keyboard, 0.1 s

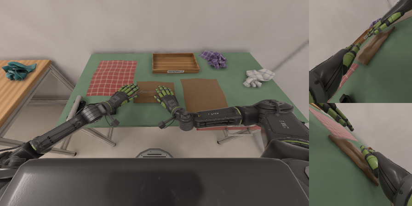R 51 542 332, -18 88 43, -34 -47 81, 28, tips 56 104 74, 26 141 100, 4 153 102, -18 144 98, -40 123 85. L -147 523 332, 27 89 38, -51 46 -73, 30, tips 55 -104 75, 27 -144 97, 4 -154 102, -18 -145 98, -40 -122 85. Base. Head 0 58. Camera 1389, 0 85 53, 100 0 0

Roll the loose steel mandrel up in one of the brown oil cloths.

R> d4 f1 w1 q1 L> d11 f5 w1 q1
